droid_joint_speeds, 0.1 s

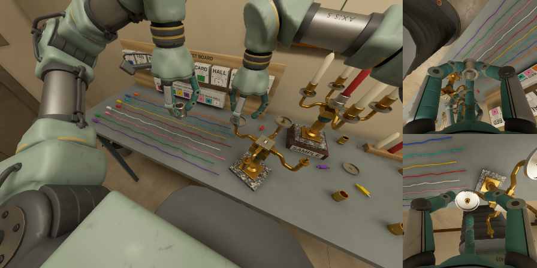R joints 112 2 -88 82 -110 118 -12, 456 69 227, 2 -1 -100, -59 -81 0, 62, tips 0 -39 147, 34 19 147, -34 19 147. L joints 114 48 -71 122 -113 143 99, 344 224 278, 0 0 -100, 29 96 0, 26, tips 0 21 146, 17 -10 147, -19 -11 146. Torso joints 324. Base. Camera 98 38 498, 61 30 -73, 44 -90 0

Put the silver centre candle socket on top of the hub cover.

[0.15, 0.58, 0.00, 0.47, 0.11, 0.10, -0.13, 0.64, 0.000, 0.015, 0.002, 0.000, 0.000, 0.000, 0.000, 0.000, 0.000, -0.16, -0.51, 0.15, -0.08, 0.00, -0.09, 0.50, 0.92, 0.000, 0.000, 0.000, 0.000, 0.000, 0.000, 0.000, 0.000, 0.000, 0.000, 0.000, 0.000, 0.00]
